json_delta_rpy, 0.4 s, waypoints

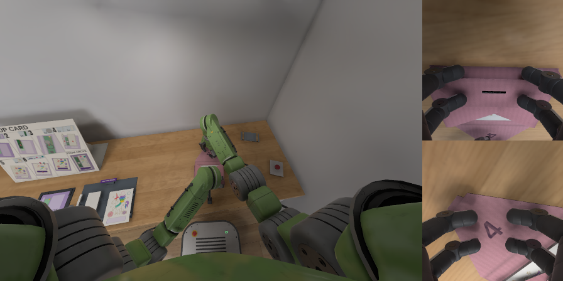R 533 -14 10, -2 0 -100, -75 -66 1, 29, tips 18 -22 130, 18 22 131, -18 22 131, -18 -22 131. L 340 -3 23, 24 -1 -97, 2 100 0, 61, tips 19 38 139, 18 -38 139, -18 -38 139, -18 38 139. Base. Head -2 55. Camera 103 -2 747, 57 -3 -82, -4 -100 0

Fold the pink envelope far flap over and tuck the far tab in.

{"right": {"position": {"x": 38.6, "y": -8.8, "z": -2.5}, "rotation": {"roll": -1.3, "pitch": 1.0, "yaw": -35.8}, "grip": 0.22, "thumb": {"thumb_x": 0.6, "thumb_y": -0.6, "thumb_z": 0.8}, "index": {"index_x": 0.0, "index_y": 0.3, "index_z": 0.2}, "middle": {"middle_x": 0.0, "middle_y": -0.1, "middle_z": 0.1}, "ring": {"ring_x": 0.0, "ring_y": 0.1, "ring_z": 0.1}}, "left": {"position": {"x": -0.1, "y": 0.2, "z": -4.9}, "rotation": {"roll": -0.2, "pitch": 0.5, "yaw": -0.2}, "index": {"index_x": 0.0, "index_y": 0.8, "index_z": -0.3}, "middle": {"middle_x": 0.0, "middle_y": -2.8, "middle_z": 0.7}, "ring": {"ring_x": 0.0, "ring_y": -0.3, "ring_z": 1.7}}, "head": {"pan": 0.0, "tilt": -0.1}}
